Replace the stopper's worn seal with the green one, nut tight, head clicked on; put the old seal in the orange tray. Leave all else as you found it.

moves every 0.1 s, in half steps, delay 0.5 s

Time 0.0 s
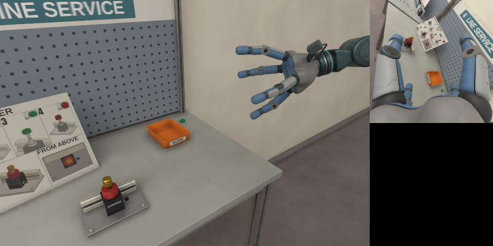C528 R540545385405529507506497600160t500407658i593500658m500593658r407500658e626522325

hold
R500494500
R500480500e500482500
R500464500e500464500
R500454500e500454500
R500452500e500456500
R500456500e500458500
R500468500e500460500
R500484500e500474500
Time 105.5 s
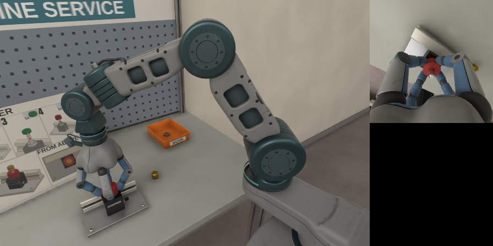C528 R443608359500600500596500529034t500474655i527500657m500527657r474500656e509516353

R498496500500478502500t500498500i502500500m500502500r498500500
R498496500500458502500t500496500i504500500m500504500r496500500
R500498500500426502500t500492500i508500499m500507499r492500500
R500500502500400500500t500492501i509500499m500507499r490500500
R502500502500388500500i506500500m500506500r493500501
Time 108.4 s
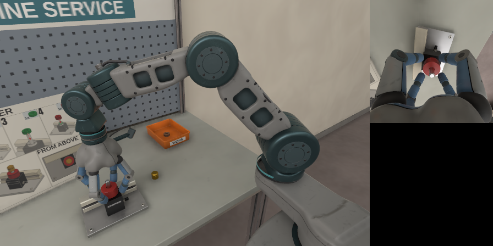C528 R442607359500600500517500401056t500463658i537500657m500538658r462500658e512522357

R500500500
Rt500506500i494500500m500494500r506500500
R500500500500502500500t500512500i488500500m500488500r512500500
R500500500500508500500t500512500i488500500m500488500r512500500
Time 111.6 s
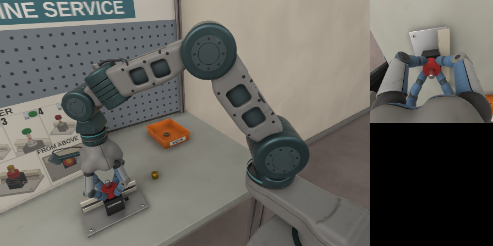C528 R443608360500600500555500584034t500474656i527500656m500527656r474500656e510517354

hold
Ri457499469m501458470r541499471
Rt500521489i465499479m501466480r533499480
R498496500500498500500t500508497i487500495m500488495r512500495
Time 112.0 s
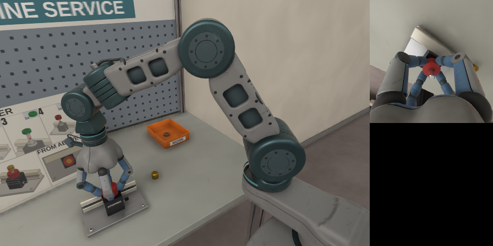C528 R443608359500600500596500529034t500474656i527500656m500527656r474500656e509516352

R498496500500492500500t500499500i501500500m500501500r499500500e503506506
R498496500500476500500t500497500i503500500m500503500r497500500
R498496500500456502500t500495500i505500500m500504500r495500500
R498498500498428502500t500492501i508500500m500508500r491500500
R500500502498404500500m500508500
R502502502500394500500t500495501m500507500r494500501
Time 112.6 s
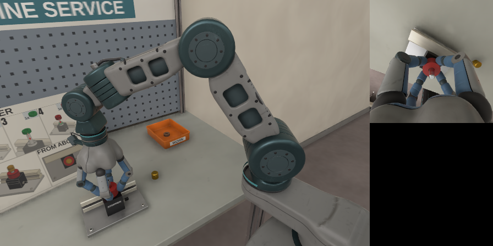C528 R443608359500600500596499528036t500473656i528500657m500528657r473500656e509516353

R502502500500390500500m500502501
R502500500500390500500
R500500502500390500500m500499500
R500500500500390500500
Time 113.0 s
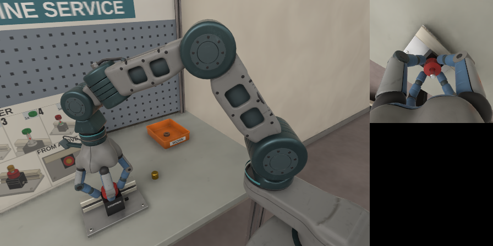C528 R442608359500600500577500564049t500466656i534500657m500534657r467500657e510517354

R500500498500392500500
R500500500500392500500
R500498502500390500500
R500500500500390500500
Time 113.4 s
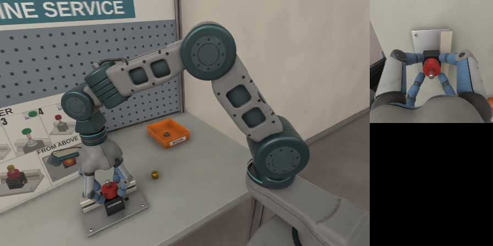C528 R443608360500600500508500600056t500463657i538500657m500538658r463500657e510518355

R502500500500392500500e505510507
R500500500500390500500
R500498500500390500500
R500500500500390500500
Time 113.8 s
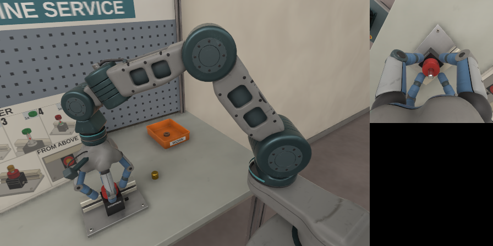C528 R442608359500600500433500574056t500463657i538500657m500538657r462500657e510519355

R500500500500392500500
R500500500500392500500
R500500500500390500500
R500500500500390500500
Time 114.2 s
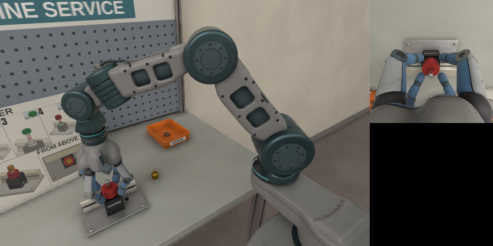C528 R443608360500600500400500503056t500463657i538500657m500538657r462500657e511520356

R500500500500390500500
R500500500500390500500
R500500500500392500500
R502500500500392502500
